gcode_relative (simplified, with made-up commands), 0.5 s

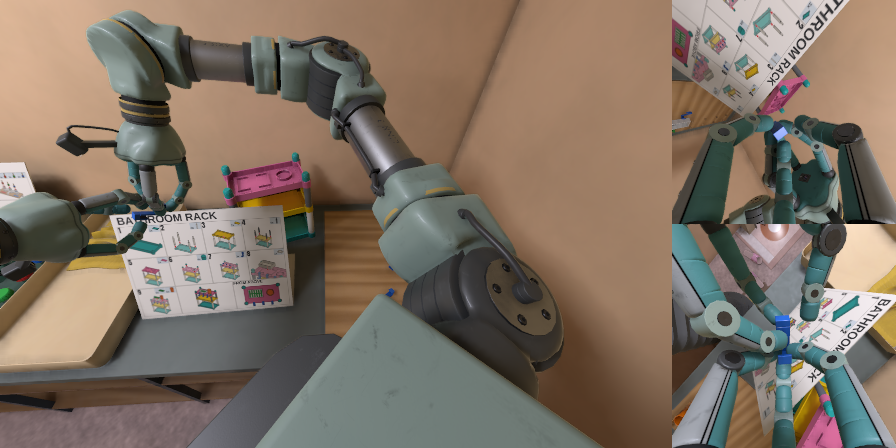R 542 -103 375, -1 34 -94, 84 -51 -19, 7, tips 0 -12 146, 10 6 147, -9 5 146. L 545 -58 384, 38 -76 -53, 92 37 14, 29, tips 0 22 147, 20 -11 147, -20 -11 147. Base. Head -49 46. Camera 80 -62 669, 45 -53 -72, -76 -65 0

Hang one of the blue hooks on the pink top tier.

T1 G91 G1 X0.0 Y0.0 Z0.0 A0.0 B0.0 C0.0 S0.0
T2 G91 G1 X0.0 Y0.0 Z0.0 A0.0 B0.0 C0.0 S14.7
T2 M100 (thumb) 0.0 -10.3 0.1
T2 M100 (index) -6.1 4.5 -0.1
T2 M100 (middle) 6.1 4.5 -0.1
